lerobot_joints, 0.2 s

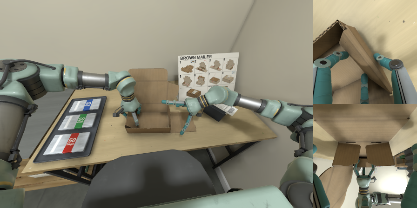R joints 67 64 -78 115 -77 50 57, 446 -145 81, 12 81 -58, -82 41 41, 142, tips 0 -108 127, 94 54 130, -92 53 133. L joints 101 21 -112 100 -107 83 132, 484 71 41, 0 0 -100, 18 98 0, 67, tips 0 33 151, 43 -27 146, -35 -22 144. Torso joints 286. Base. Camera 105 -12 523, 69 -9 -72, -13 -99 0
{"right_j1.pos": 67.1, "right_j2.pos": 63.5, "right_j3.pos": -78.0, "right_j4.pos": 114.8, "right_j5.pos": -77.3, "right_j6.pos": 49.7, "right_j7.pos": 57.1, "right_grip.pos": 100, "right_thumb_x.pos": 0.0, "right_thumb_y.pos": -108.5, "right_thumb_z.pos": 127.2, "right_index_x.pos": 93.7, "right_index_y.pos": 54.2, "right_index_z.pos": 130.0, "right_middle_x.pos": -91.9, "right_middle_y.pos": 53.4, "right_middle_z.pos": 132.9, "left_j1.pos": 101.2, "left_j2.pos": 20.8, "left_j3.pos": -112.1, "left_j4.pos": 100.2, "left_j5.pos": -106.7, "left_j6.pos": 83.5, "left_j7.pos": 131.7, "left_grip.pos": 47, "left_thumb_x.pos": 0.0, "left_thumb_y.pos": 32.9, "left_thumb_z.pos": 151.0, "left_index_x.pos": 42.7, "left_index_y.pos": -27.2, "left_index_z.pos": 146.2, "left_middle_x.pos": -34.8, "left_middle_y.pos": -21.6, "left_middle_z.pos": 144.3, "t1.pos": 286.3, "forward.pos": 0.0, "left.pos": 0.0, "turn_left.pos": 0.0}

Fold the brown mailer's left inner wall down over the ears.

{"right_j1.pos": 67.4, "right_j2.pos": 61.8, "right_j3.pos": -78.5, "right_j4.pos": 114.9, "right_j5.pos": -79.0, "right_j6.pos": 48.7, "right_j7.pos": 59.9, "right_grip.pos": 100, "right_thumb_x.pos": 0.0, "right_thumb_y.pos": -109.1, "right_thumb_z.pos": 127.6, "right_index_x.pos": 94.8, "right_index_y.pos": 54.7, "right_index_z.pos": 128.8, "right_middle_x.pos": -95.5, "right_middle_y.pos": 55.5, "right_middle_z.pos": 127.8, "left_j1.pos": 100.9, "left_j2.pos": 20.7, "left_j3.pos": -112.3, "left_j4.pos": 100.1, "left_j5.pos": -106.8, "left_j6.pos": 83.3, "left_j7.pos": 131.7, "left_grip.pos": 37, "left_thumb_x.pos": 0.0, "left_thumb_y.pos": 28.0, "left_thumb_z.pos": 150.2, "left_index_x.pos": 42.3, "left_index_y.pos": -24.5, "left_index_z.pos": 146.2, "left_middle_x.pos": -34.5, "left_middle_y.pos": -20.5, "left_middle_z.pos": 144.5, "t1.pos": 286.2, "forward.pos": 0.0, "left.pos": 0.0, "turn_left.pos": 0.0}
